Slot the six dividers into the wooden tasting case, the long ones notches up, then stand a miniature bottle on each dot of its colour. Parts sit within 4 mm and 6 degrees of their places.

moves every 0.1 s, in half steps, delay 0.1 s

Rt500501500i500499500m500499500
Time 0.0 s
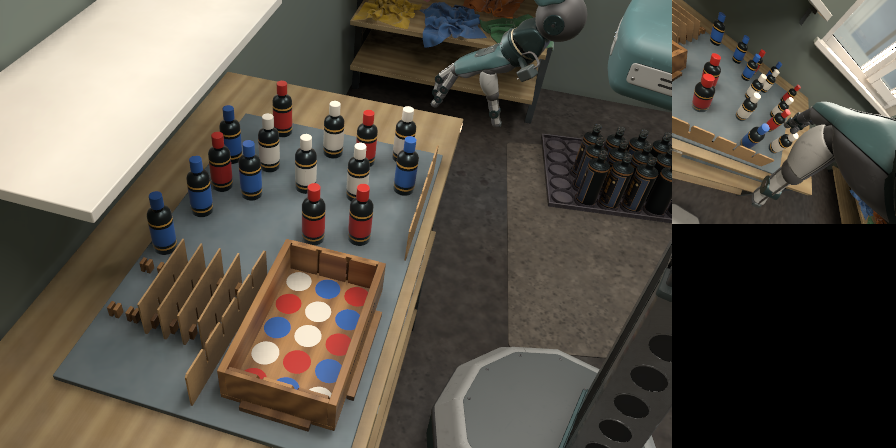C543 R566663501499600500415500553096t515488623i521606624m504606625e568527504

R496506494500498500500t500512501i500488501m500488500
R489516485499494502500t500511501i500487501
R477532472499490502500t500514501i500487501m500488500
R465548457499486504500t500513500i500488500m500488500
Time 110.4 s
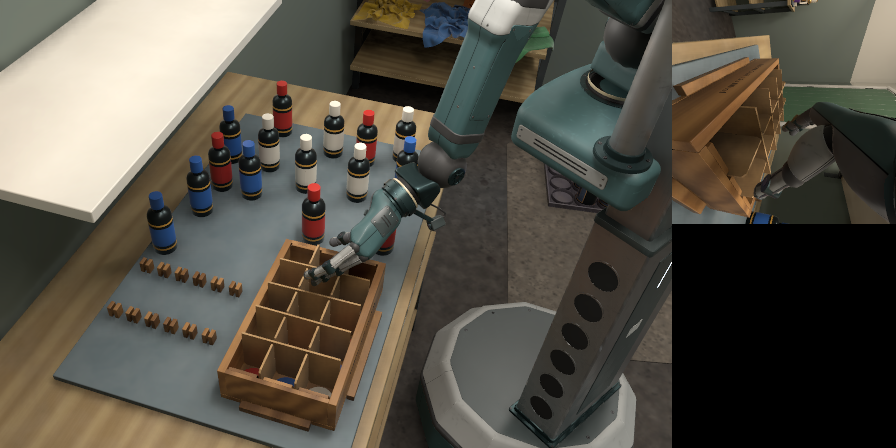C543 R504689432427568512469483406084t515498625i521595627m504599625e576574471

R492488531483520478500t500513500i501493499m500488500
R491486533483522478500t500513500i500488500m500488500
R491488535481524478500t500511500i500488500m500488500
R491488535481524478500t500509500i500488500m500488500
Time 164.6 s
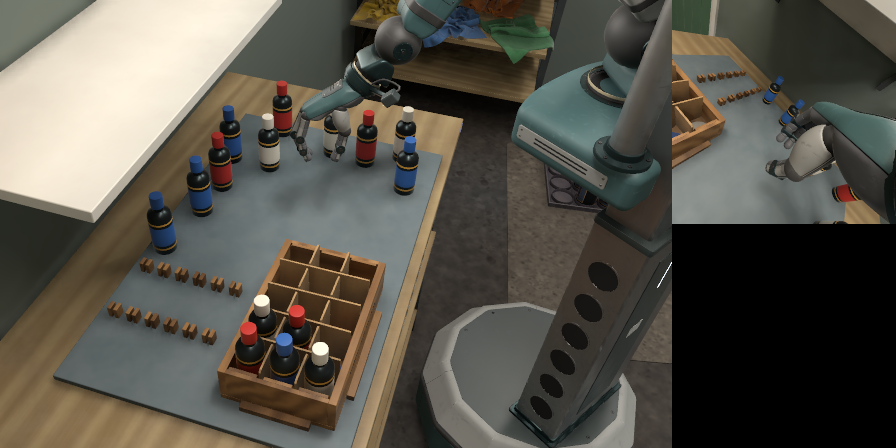C543 R501675485497599486400498507032t515524625i521571625m504570625e586556499

R512502618498530499500
R512502618496530500500
R512502618497530501500
R513502616497530501500
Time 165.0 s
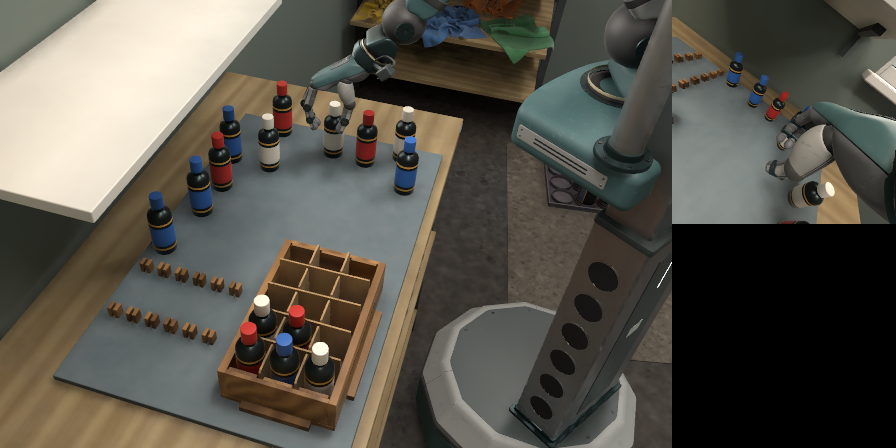C543 R504676508494598483404499528032t515524625i522571625m504570625e588554508

R513502616498530499500
R512502612498528499500
R512502597497524501500
R510502575497520501500
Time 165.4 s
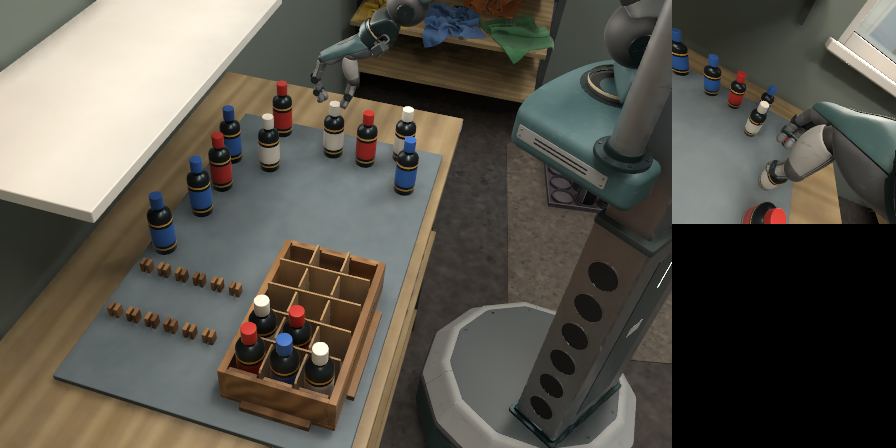C543 R506676530491598482412500547032t515524625i521571625m504570625e589554516

R507506543
R503510520
R502510507
R501504503500500500500
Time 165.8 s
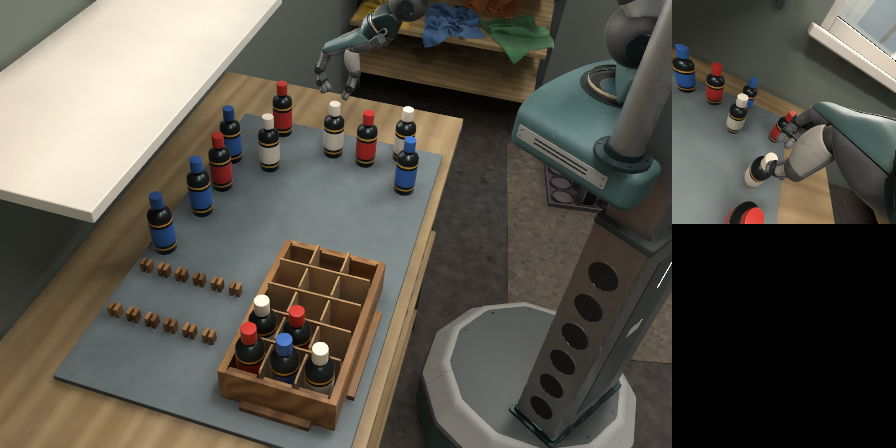C543 R507678538489598483415500553032t515524625i521571625m504570625e588555520

hold
hold
hold
R500510500
R500520500t500506500i500495500m500495500
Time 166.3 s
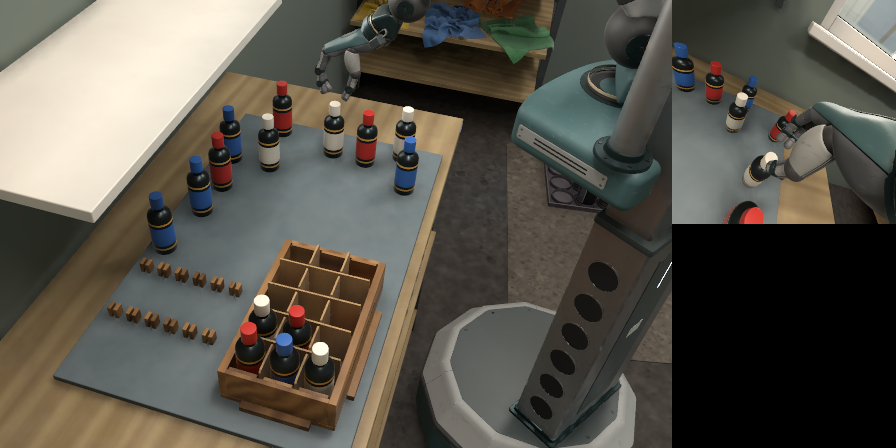C543 R507678538489598483416500553032t515524625i521571625m504570625e588555520

R498530499
R498534499t500506500i500495500m500495500
R500532500t500506500i500495500m500495500
R502524501t500500499i500495500m500495500
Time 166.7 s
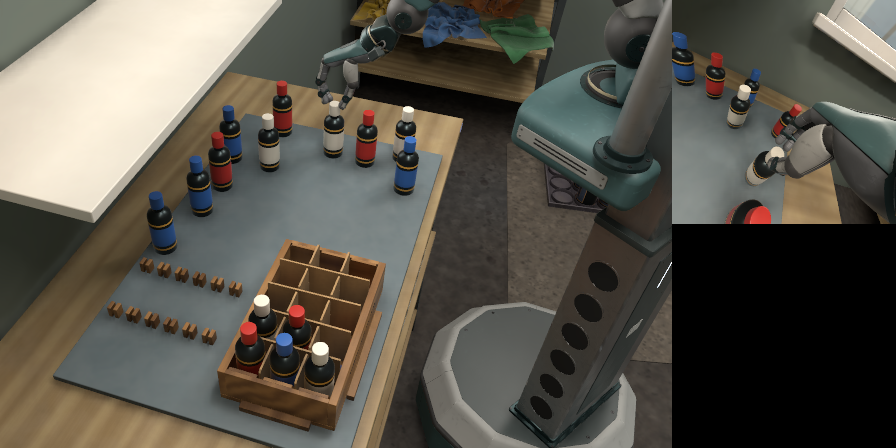C543 R507683538489598482415500553022t515529625i521566625m504566625e584558521

R502514501i500495500m500495500
Rt500504499i499499500m500500499
Rt501510498i499498499m500500499
Rt501513497i499497498
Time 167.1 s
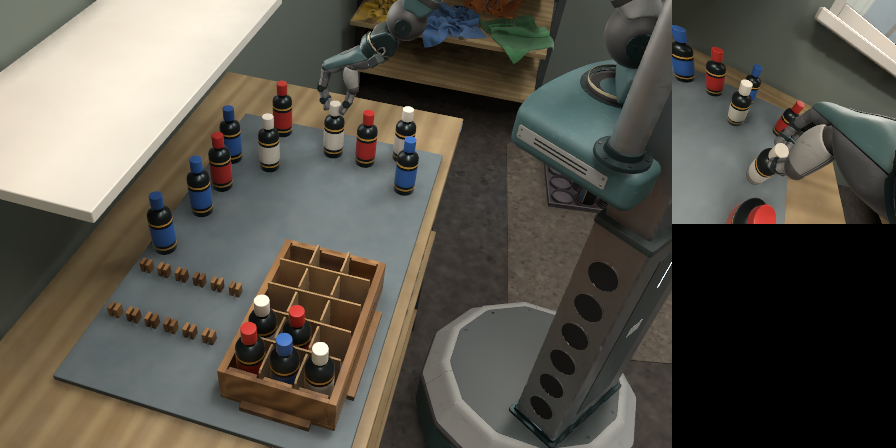C543 R507687538489598483415500553018t515530624i521563626m504562625e582560522

Rt500510498m501498499
Rt500508498i500494498
hold
Rt500507498m500497499
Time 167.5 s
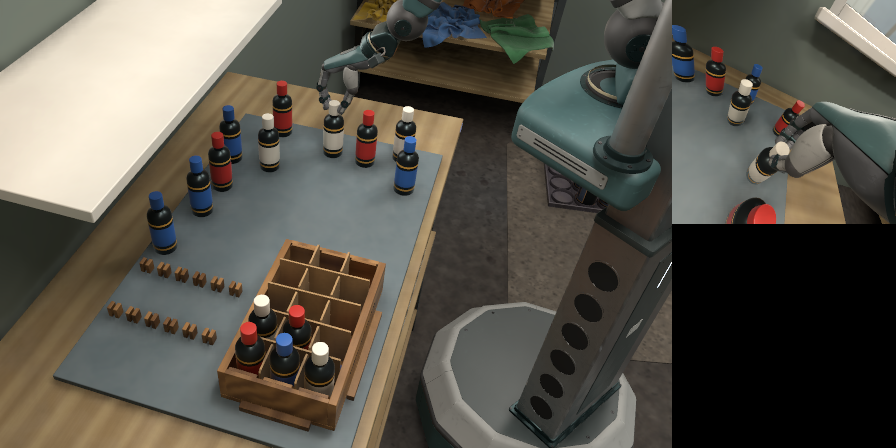C543 R507687538489598482415500553016t515532624i521564625m504563625e582560522

hold
hold
R500486496
R498470484500496500500
R496464454500490500500
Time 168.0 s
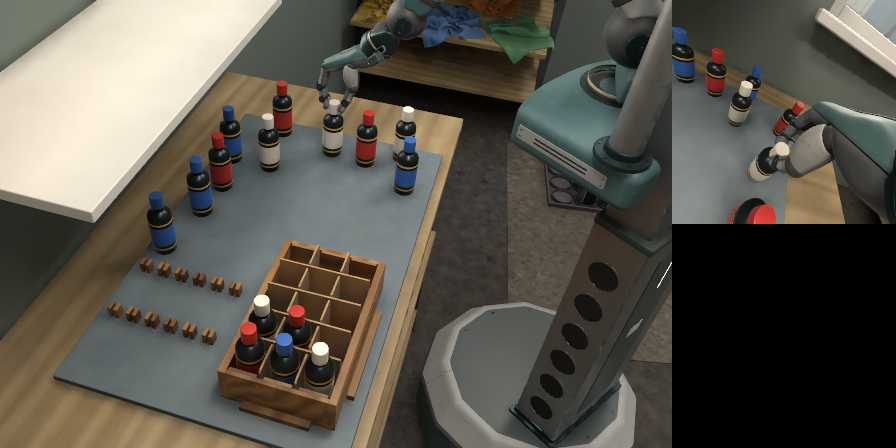C543 R507685538489598482415500553016t515532624i521563625m504563625e582560522

R495466419500482500500
R493468396500478500500
R489466389500476500500
R490466387500476500500
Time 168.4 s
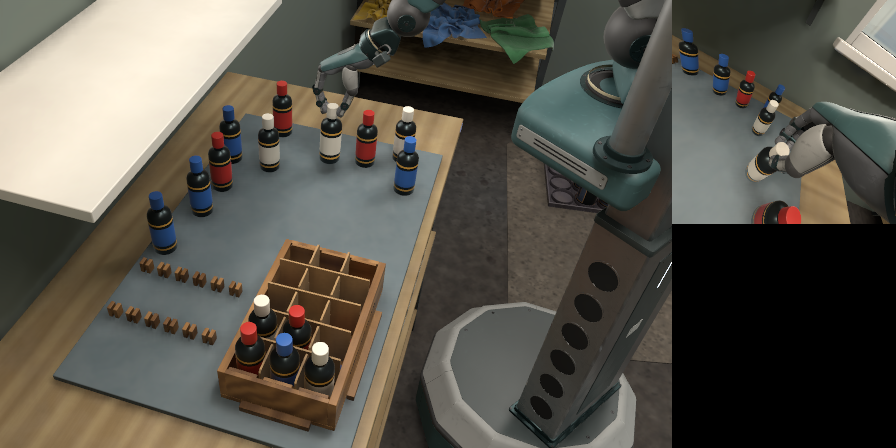C543 R506678521492598481409500542016t515532624i521563625m504563625e587555515

R491466385500474500500
R492466383500474500500
R490466381498476499500
R490466381497476501500
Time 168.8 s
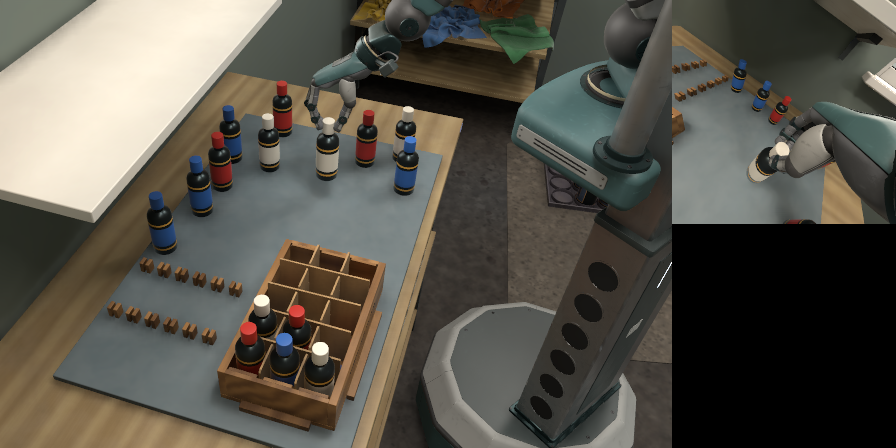C543 R504671498495598481403500524016t515532624i521563625m504563625e590552507

R492466383499476502500
R492466383500476500500
R493466384498478499500
R493468384498478499500
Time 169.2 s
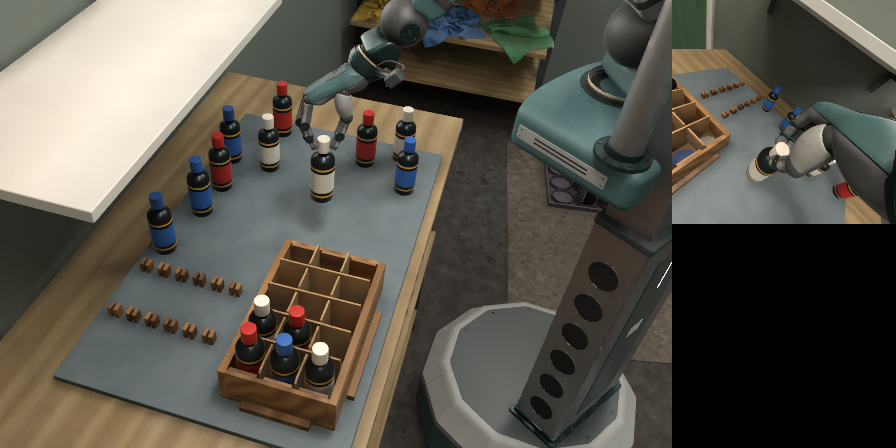C543 R502665475499598480400500507016t515532624i521563625m504563625e593552499

R492468381500478500500
R492474381500478500500
R492480381497480501500
R493488379497480501500
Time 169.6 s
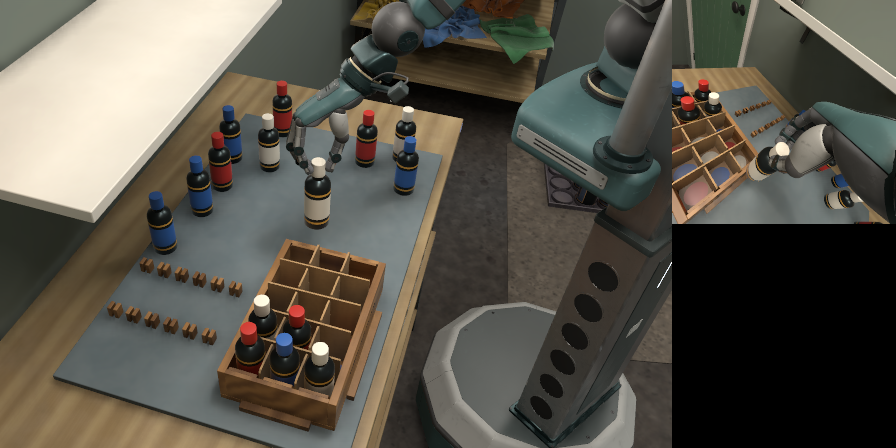C543 R500659454502598480400500493016t515532624i521563625m504563625e592553492

R495496380500480500500
R494504382500482500500
R493510386497484501500
R495510402497486501500
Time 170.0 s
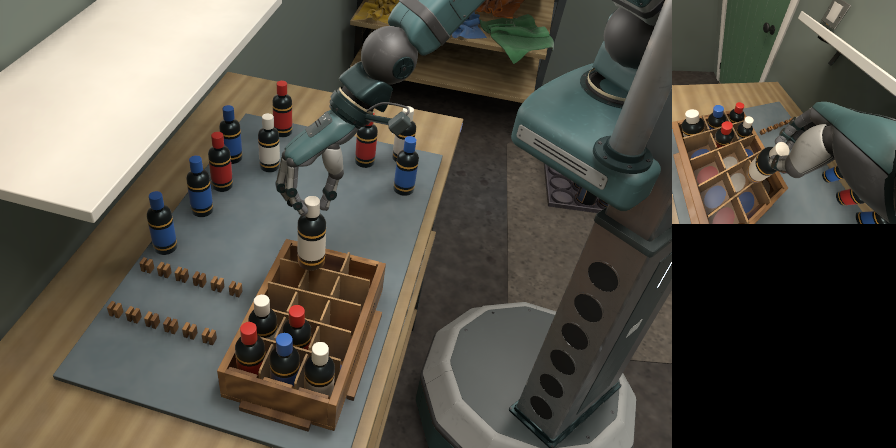C543 R498658427505598480402501478016t515532624i521563625m504563625e588558483

R497510424499490502500
R498508454499494502500
R500508478
R501504492500500500500
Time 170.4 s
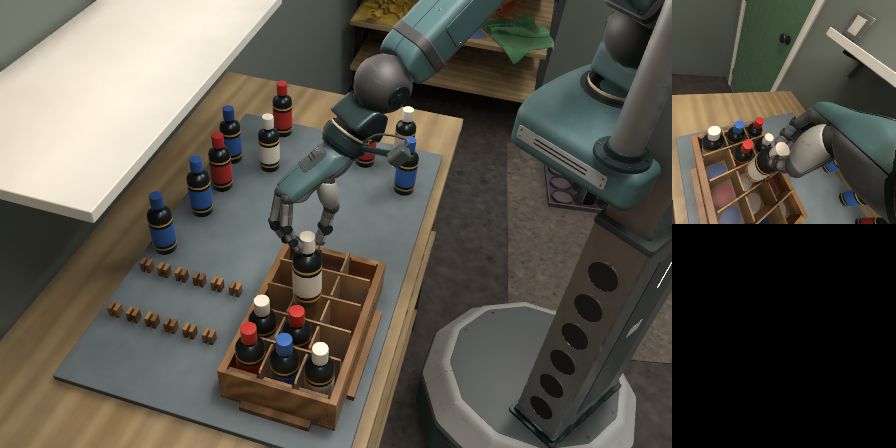C543 R497661413506598480404500471016t515532624i521563625m504563625e584564475

R501500498500500500500
R502498501
hold
hold
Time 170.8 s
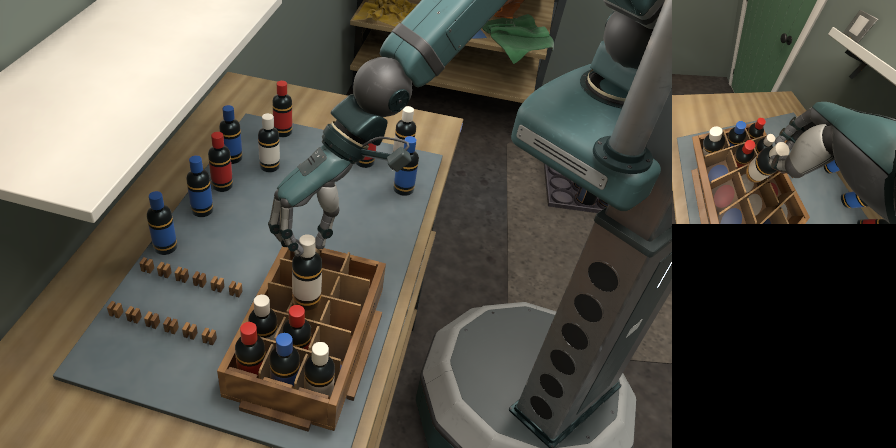C543 R497661412506598480404500471016t515532624i521563625m504563625e584564475

hold
hold
R501510498502498501500
R501524498504496500500
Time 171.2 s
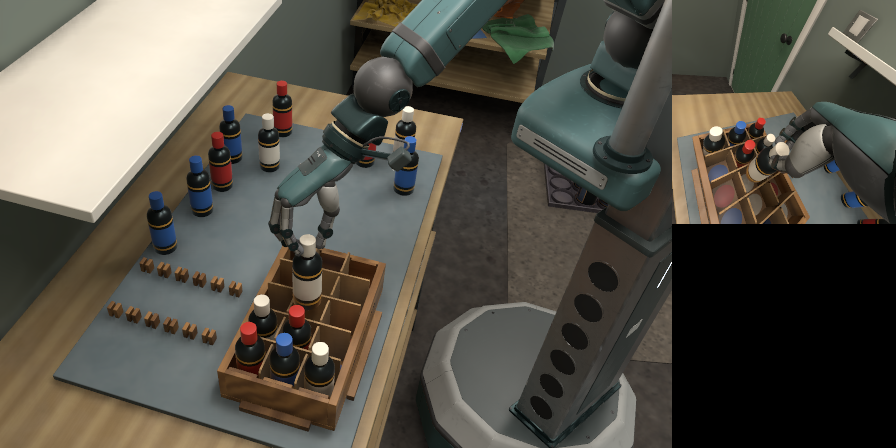C543 R497661412506598480404500471016t515532624i521563625m504563625e584564475

R501544498
R502558501
R501564503
R501564503
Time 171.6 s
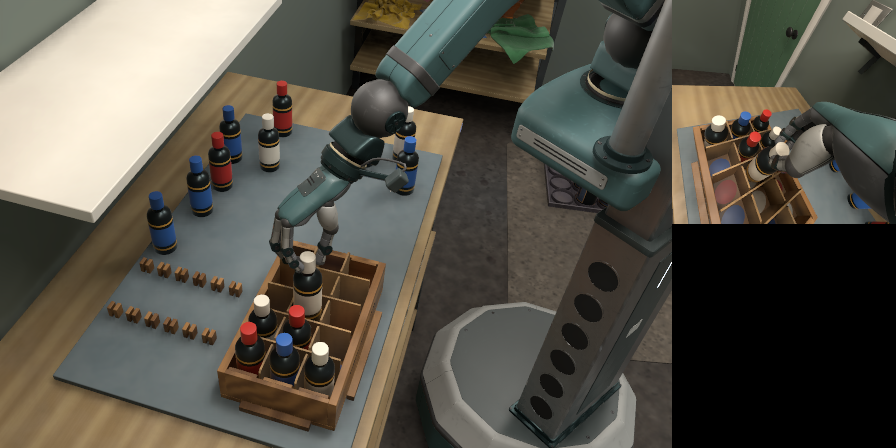C543 R497671412507598482405501469016t515532624i521563625m504563625e581568473

R502556501
R502544501
R502532501
R499524502
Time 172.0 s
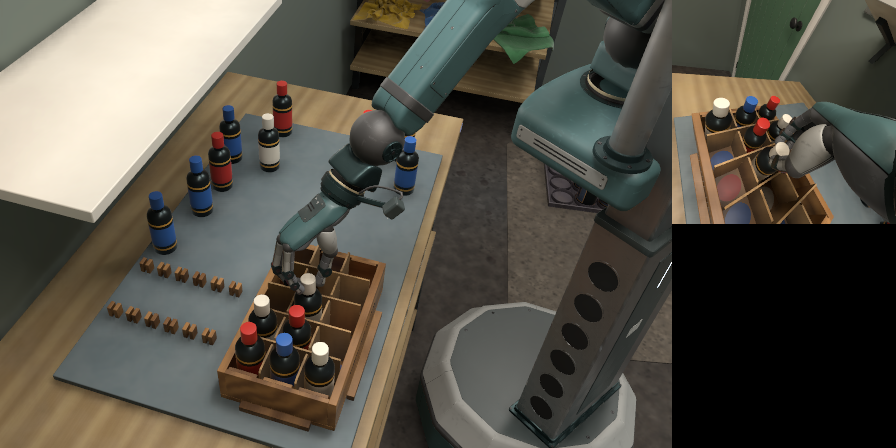C543 R497682412507598482405501469016t515532624i521563625m504563625e577573470

R499514502
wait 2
Rt500504499i500497499m500498499
Rt499500500i500500501m500500501
R502502501t500498500i500502500m500502500
Rt500496500i500504500m500505500
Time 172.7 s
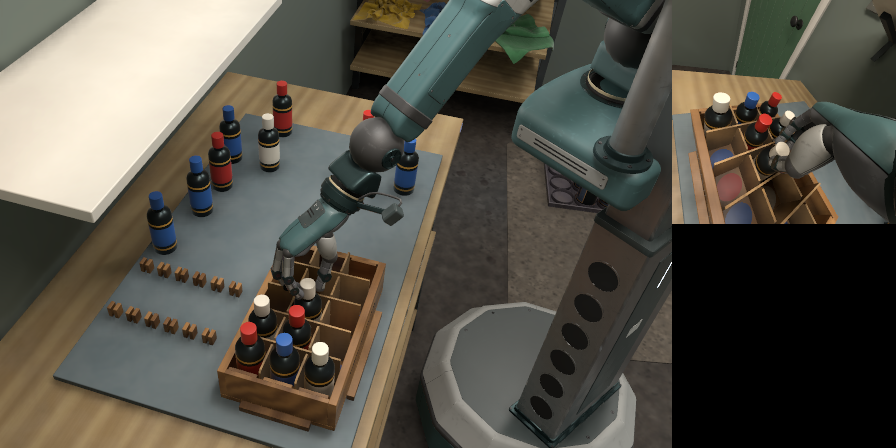C543 R497684412506598482405501469018t515531624i522564626m504564625e576575469

Rt500493500i500507500m500507500
R500500500t500493500i500506500m500505500
Rt500496500i500503500
hold
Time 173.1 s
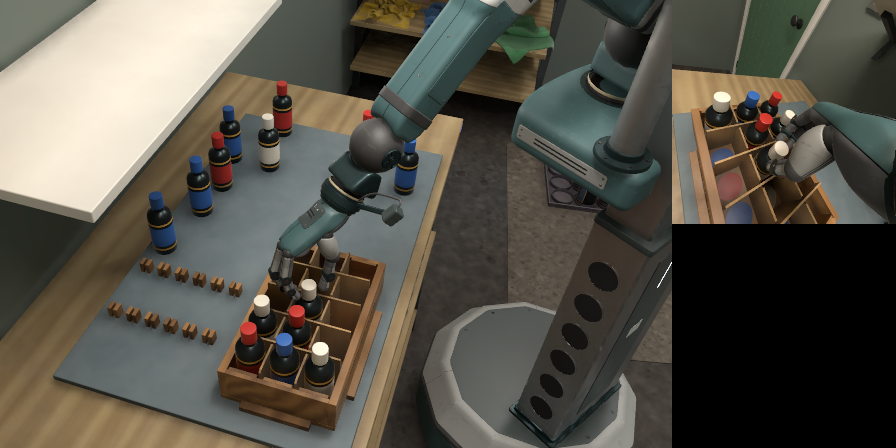C543 R497685412507598482405501469031t515524624i522570626m504570625e576575469

hold
hold
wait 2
R500482500
R502466505
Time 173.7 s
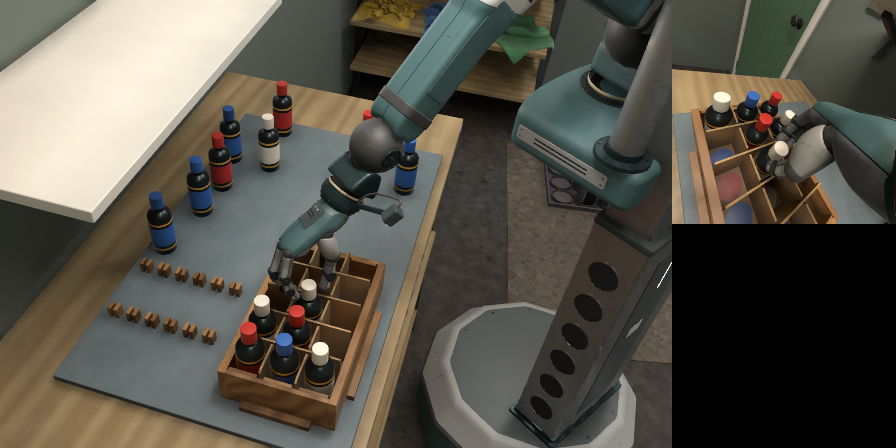C543 R497685412507598482405501469031t515524624i522571625m504570625e576575469

R509460533500504500500
R515464566500508500500
R520470592502510501500
R524478604504510501500
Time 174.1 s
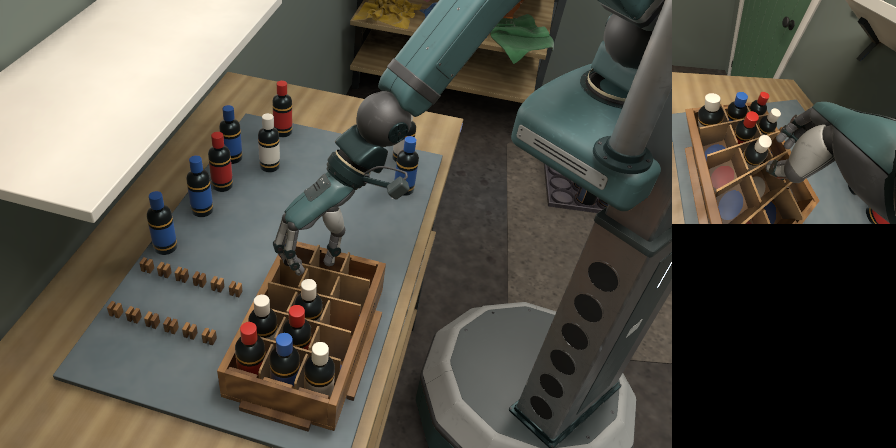C543 R499677421506598482404501473031t515524624i522571625m504570625e580569474

R525484608506508502500
R524490610507508503500
R523494612509506504500
R523498612510504502500
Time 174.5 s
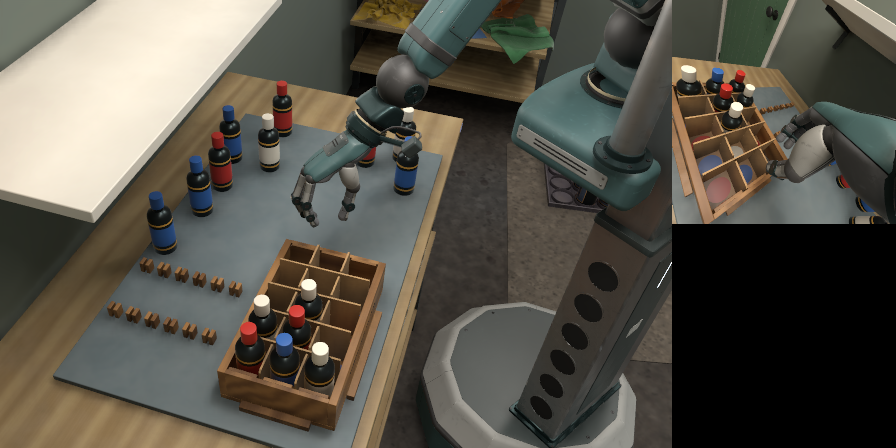C543 R505674444503599485402499479031t515524624i522571625m504570625e585559484

R524502610512504502500
R524504610513502505500
R523504612514502503500
R523502612514504503500
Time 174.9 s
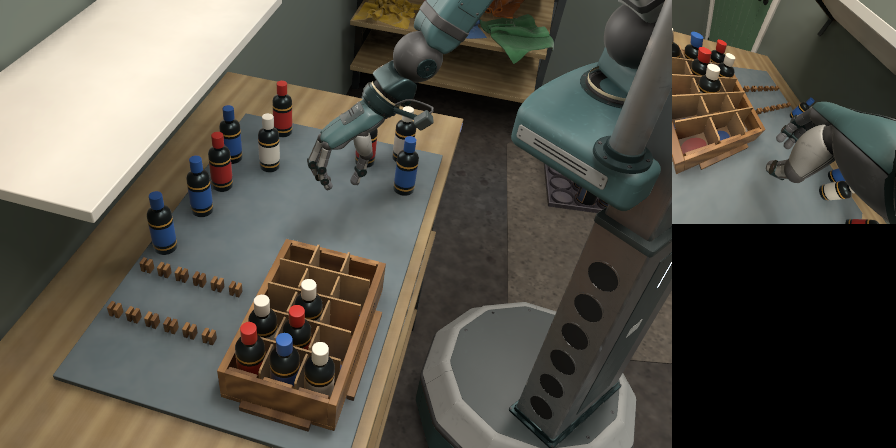C543 R510674466499600493402498481031t515524624i522571625m504570625e590554493

R523504612514506503500
R523504612515506501500
R522504614515506501500
R524504614515506501500
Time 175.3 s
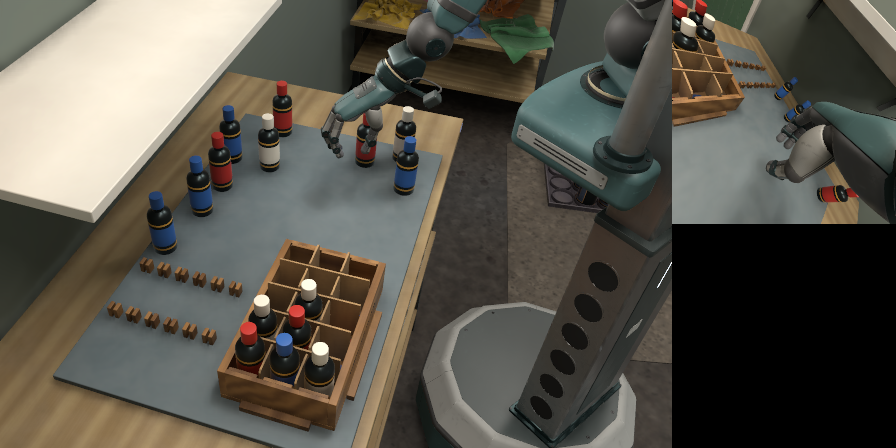C543 R514675486497600501401498484031t515524624i522571625m504570625e594551501

R524504614515508501500
R522504614515508499500
R523504612515508499500
R522504609513510499500
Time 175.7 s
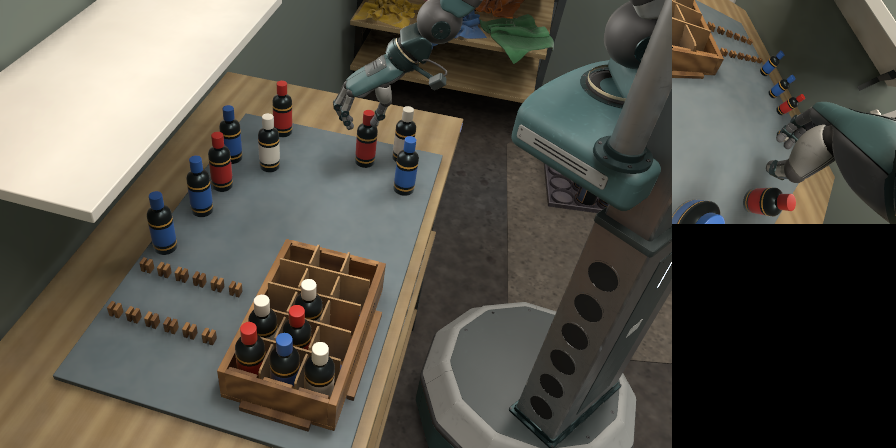C543 R520676509497599512401498489031t515524624i522571625m504570625e596549508

R520504593511508498500
R515504572509506499500
R509508544
R505510521503502499500
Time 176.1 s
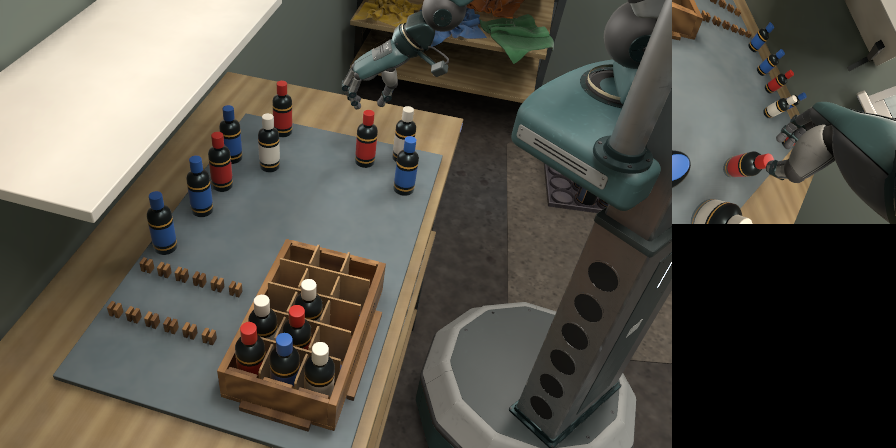C543 R524677529499598520400500495031t515524624i522571625m504570625e598549513

hold
hold
hold
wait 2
R500512500
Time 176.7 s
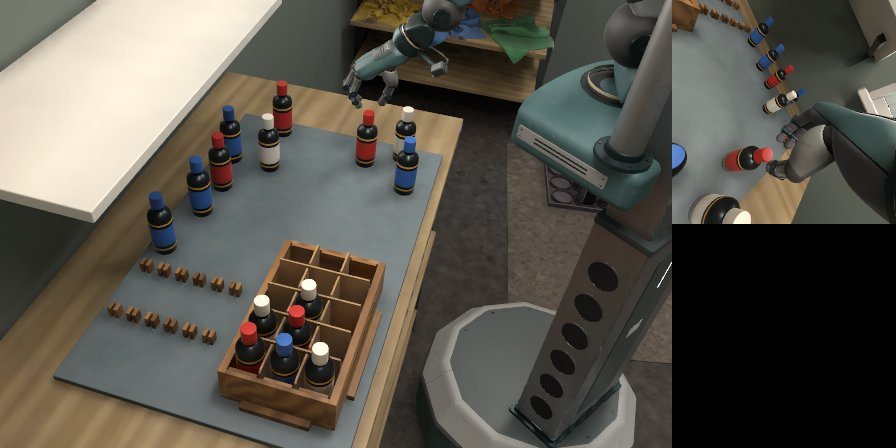C543 R524678530499598521400500495031t515524624i522571625m504570625e597550515

R500522500t500506500i500495500m500495500
R498530499
R497532501i500495500m500495500
R500532500t500504500i500495500m500495500
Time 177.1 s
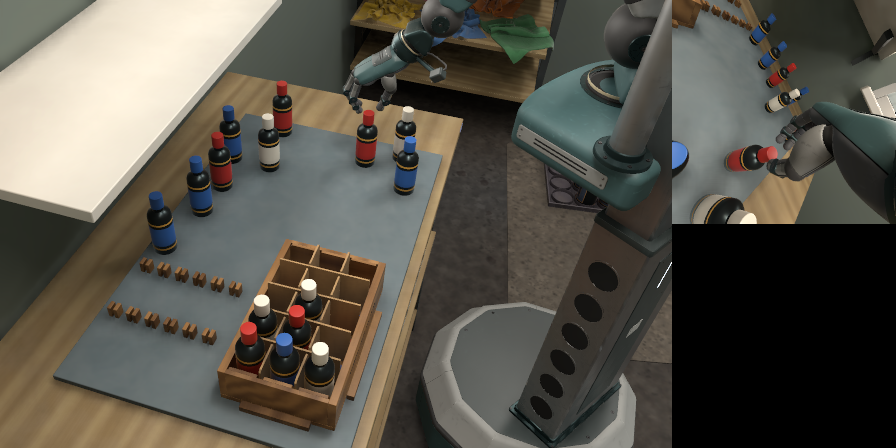C543 R524682530499598521400500495024t515528624i522567626m504567625e593551515

R500526500t500501500i500495500m500495500
R500514500t500499500i500494500m500495500
Rt500501500i499499500m500499500
Rt501506499i499498499
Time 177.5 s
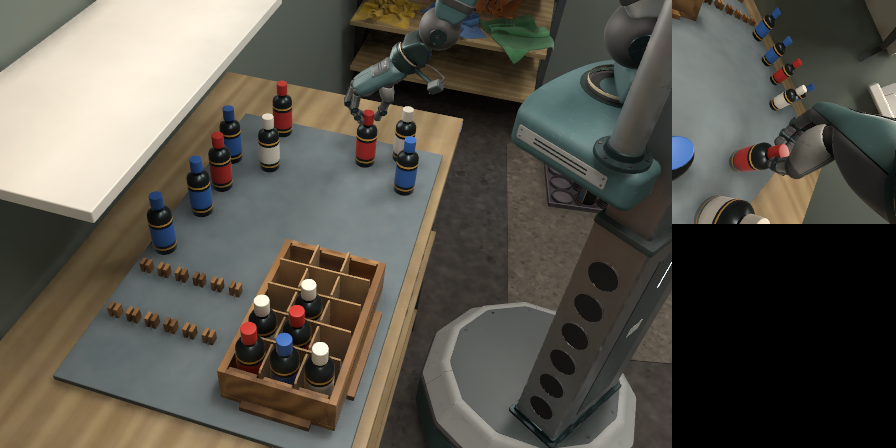C543 R524687530499598521400500495018t515529625i522562626m504561625e588554516

Rt501511497i499497498m500500499
Ri500496498
Rt501509498i500494499m500497499
hold
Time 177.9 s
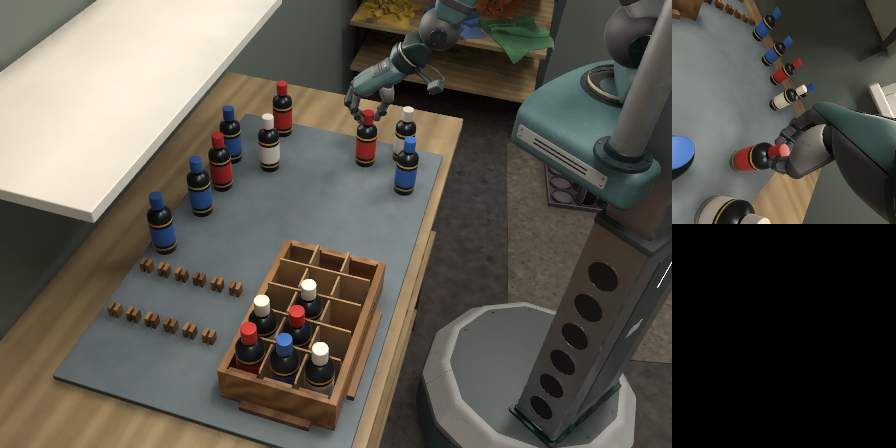C543 R524687530499598521400500495016t515531624i521563625m504562625e588554516

Rt500507499
hold
hold
R500486496
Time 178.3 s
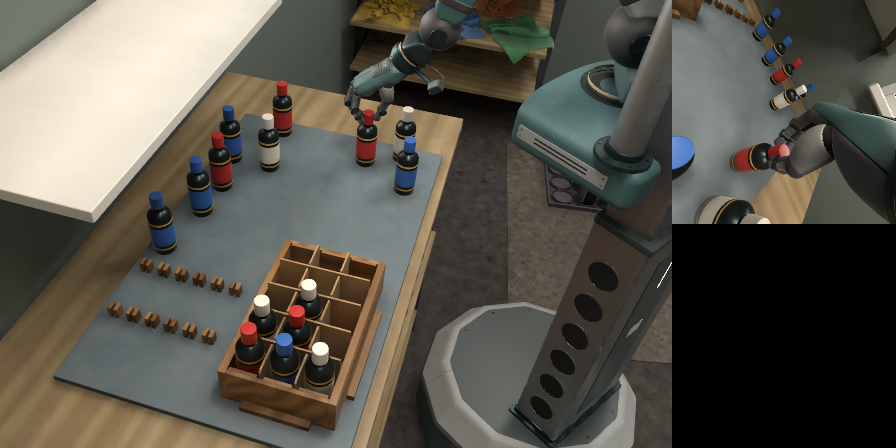C543 R524687530499598521400500495016t515530625i521562626m504562625e588554516

R499472487500496500500
R496466455500488500500
R494468422500480500500
R491468400500474500500
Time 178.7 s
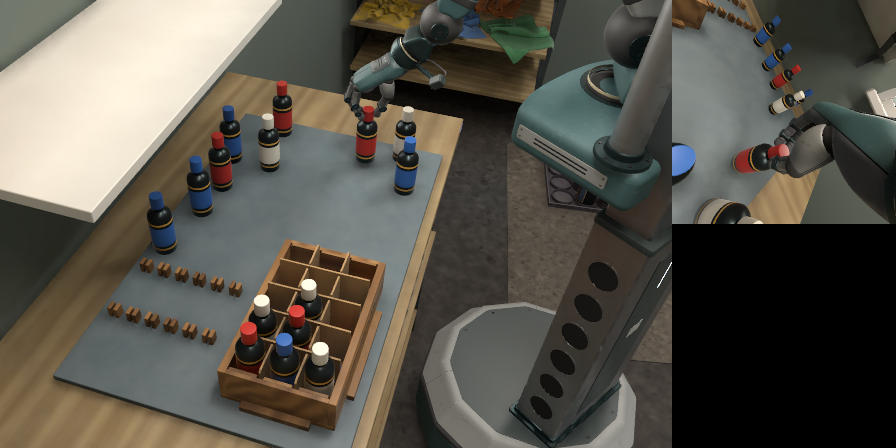C543 R524683526499598521400500492016t514530625i521562626m504562625e592552514

R489466391500472500500
R488464386500472500500
R488466386498472499500
R491466385498474499500
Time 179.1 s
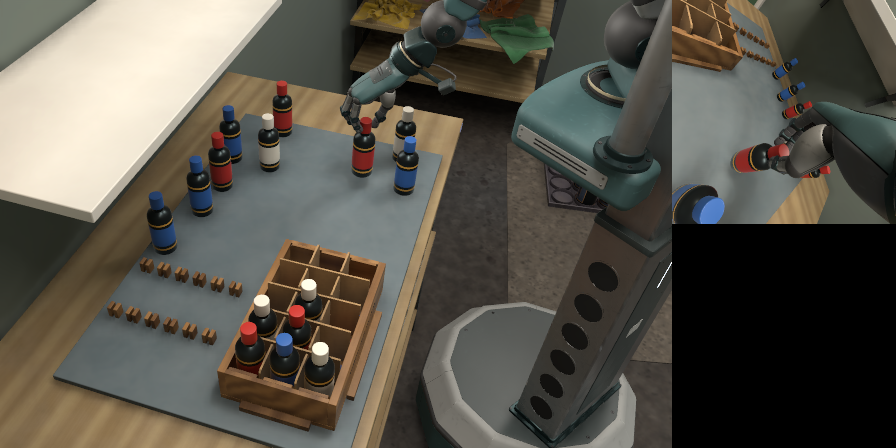C543 R521676505495598521404500472016t514530625i521562626m504562625e597549506

R489466384497474501500
R489466384499474502500
R489466384500474500500
R491466385498476499500
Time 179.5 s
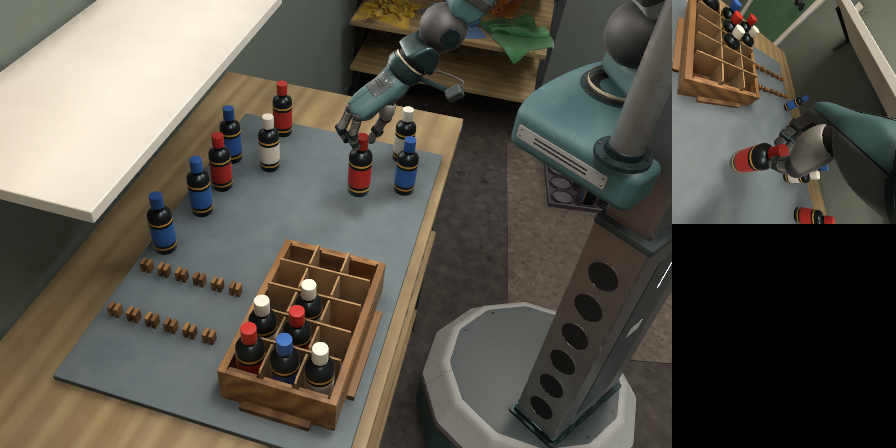C543 R519669483491598519411500455016t514530625i521562626m504562625e601547500

R492466383498476499500
R491468385498478499500
R489470384499478502500
R490474382499478502500
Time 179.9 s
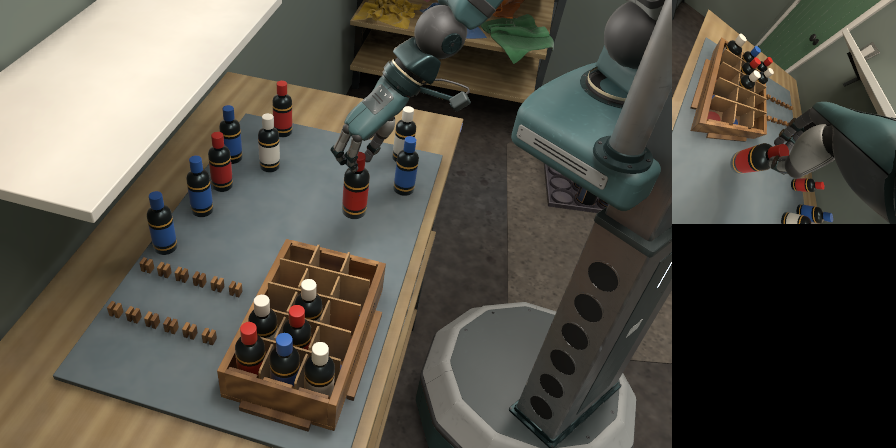C543 R516662460488598517420501440016t514530625i521562626m504562625e602548494

R492480383500480500500
R492488383498482499500
R490496382497482501500
R492504383499482502500
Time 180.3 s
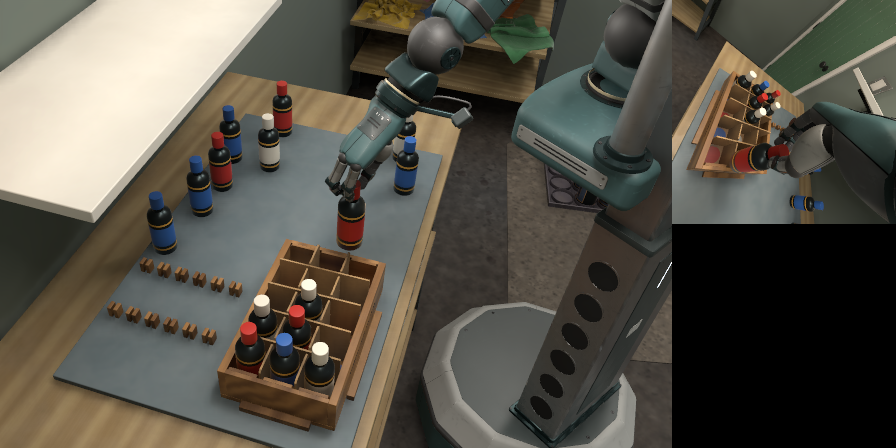C543 R513658436486598515430501429016t514530625i521562626m504562625e598551486

R492510388500484500500t502509498
R494512405500486500500
R496510428499490502500
R498508456
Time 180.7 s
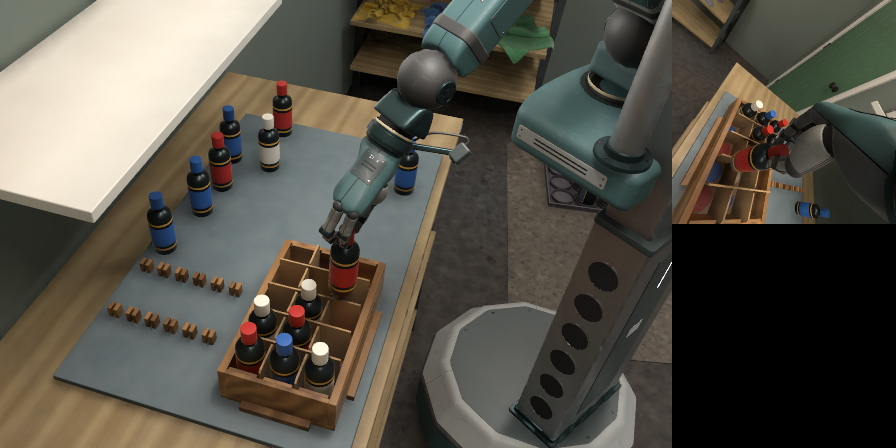C543 R511659416485598514438501422016t515531625i521562626m504562625e592558475

R500506478497498501500
hold
R503500499
hold
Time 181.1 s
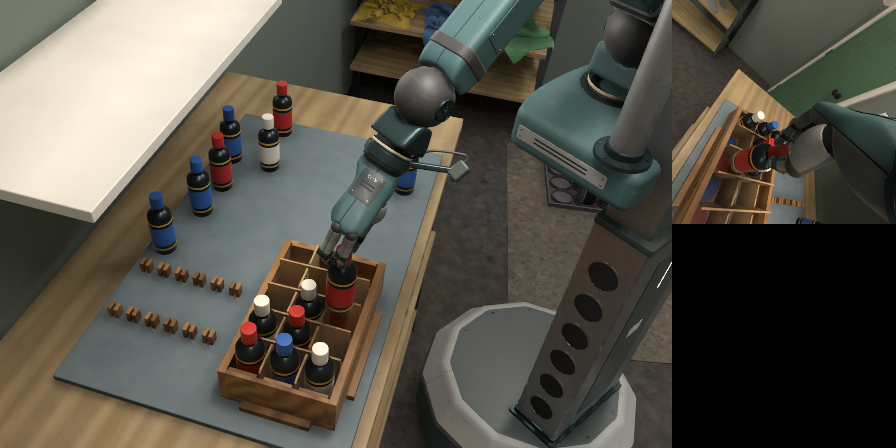C543 R510661408483598512441500420016t515531625i521562626m504562625e591560472

Rt500508498
hold
hold
hold
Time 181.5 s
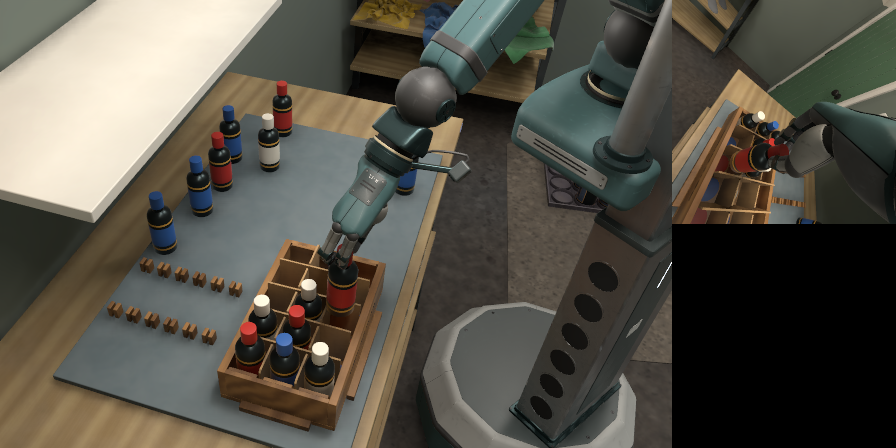C543 R510661408483598512441500420016t515531625i521562626m504562625e591560472

R500506500499504497500
R498518499497506497500
R498538499497506497500
R500554500
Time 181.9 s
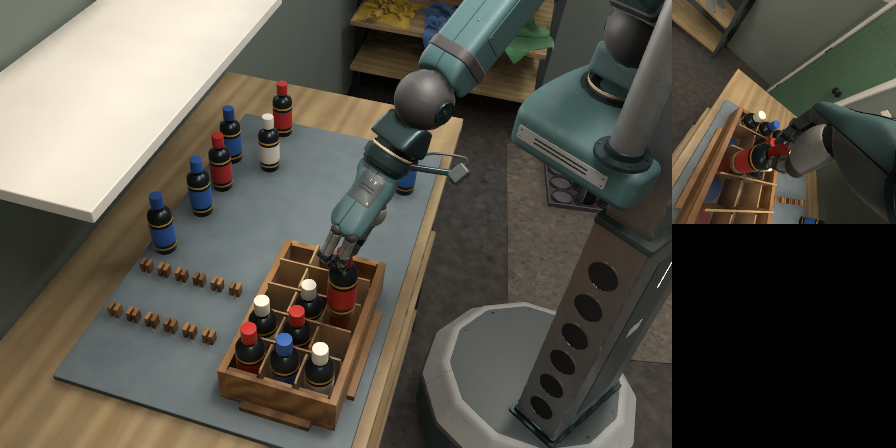C543 R510663408485598512439500421016t515531625i521562626m504562625e590561472

R502564501
R502566501
R502558501
R502548501
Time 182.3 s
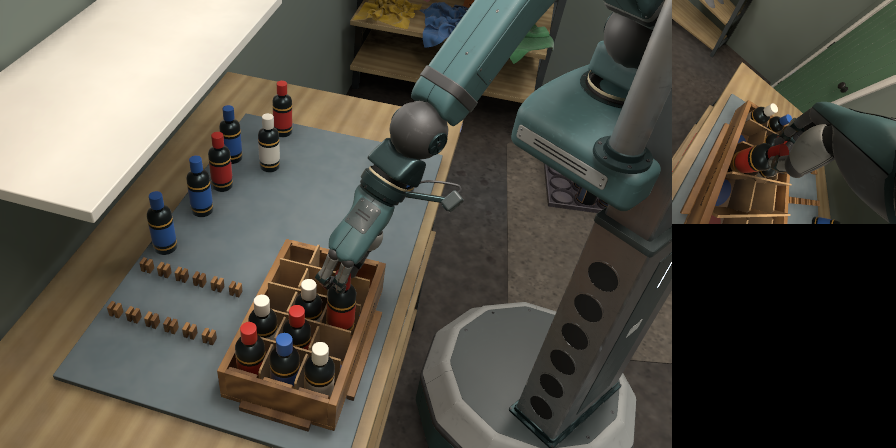C543 R510676408486598511438500422016t515531625i521562626m504562625e586567468

R502536501
R502526501
R500512500
hold
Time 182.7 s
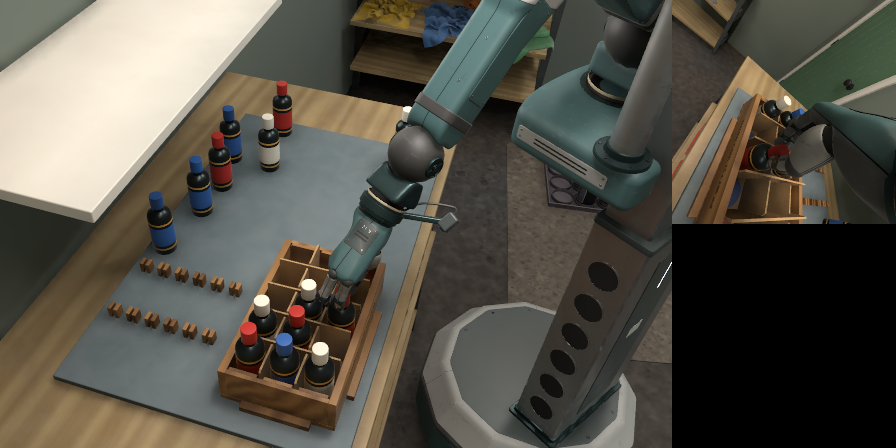C543 R510684408486598511438500422016t515531625i521562626m504562625e583571466

hold
R500502500t500506498i500496498m500498499
Rt500502500i500499500m500499500
Rt500499500i500501500m500501500
Rt500497500i500504500m500504500
Rt500495500i500505500m500506500
